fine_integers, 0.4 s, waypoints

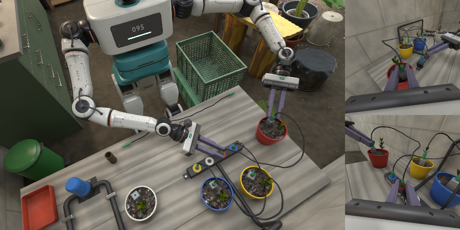R 640 131 55, 58 69 -42, 77 -64 0, 23. L 612 382 128, 70 -58 -42, -64 -77 0, 23. Camera 845 -121 804, -51 16 -84, 39 92 -6
63990,13133,5519,-21051,-9822,-13430,2282,61207,38213,12825,22289,-8101,14312,2283

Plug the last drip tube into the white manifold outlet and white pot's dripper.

56750,3138,10181,-22885,-13890,-10192,2982,52731,38566,16648,24611,-12230,10498,2983
